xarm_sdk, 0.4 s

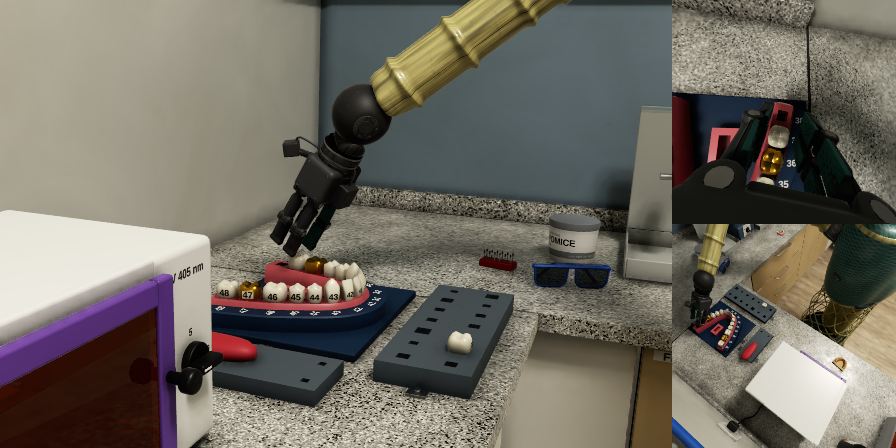R 944 -207 94, 50 7 -86, 15 -99 1, 37. Base. Camera 117 578 380, 67 -71 -23, -72 -69 2
arm.set_servo_cartesian([943.9, -206.8, 94.3, 179.5, -30.6, 8.8])
arm.set_gripper_position(283)
base.move(0.0, 0.0, 0.0)

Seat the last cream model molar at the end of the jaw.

arm.set_servo_cartesian([867.8, -194.1, 120.7, 179.7, -30.3, -7.5])
base.move(0.1, 0.0, 0.0)
